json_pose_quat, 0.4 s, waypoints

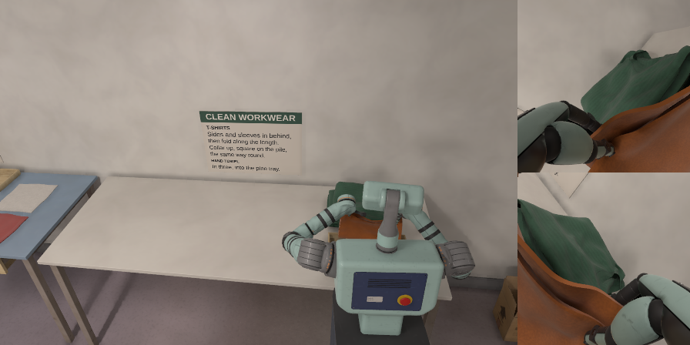R 534 -170 164, 14 2 -99, 98 11 14, 2, tips 12 29 106, 18 43 106, 4 44 107. L 540 51 185, 14 -2 -99, -98 17 -14, 0, tips 14 -46 102, 17 -60 106, 3 -59 105. Base. Camera -982 283 1449, 83 10 -55, 8 -99 -6
{"right": {"position": [0.534, -0.170, 0.164], "rotation": [0.049, 0.666, 0.743, 0.054], "gripper": 0.002, "thumb": [0.012, 0.029, 0.106], "index": [0.018, 0.043, 0.106], "middle": [0.004, 0.044, 0.107]}, "left": {"position": [0.540, 0.051, 0.185], "rotation": [0.047, -0.643, 0.763, -0.051], "gripper": 0.000, "thumb": [0.014, -0.046, 0.102], "index": [0.017, -0.060, 0.106], "middle": [0.003, -0.059, 0.105]}, "base": [0.000, 0.000, 0.000]}

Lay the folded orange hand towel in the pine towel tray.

{"right": {"position": [0.463, -0.167, 0.085], "rotation": [0.105, 0.657, 0.737, 0.117], "gripper": 0.000, "thumb": [0.019, 0.074, 0.077], "index": [0.015, 0.015, 0.088], "middle": [0.004, 0.027, 0.096]}, "left": {"position": [0.454, 0.054, 0.101], "rotation": [0.101, -0.636, 0.756, -0.117], "thumb": [0.019, -0.078, 0.079], "index": [0.017, -0.031, 0.094], "middle": [0.004, -0.045, 0.100]}}
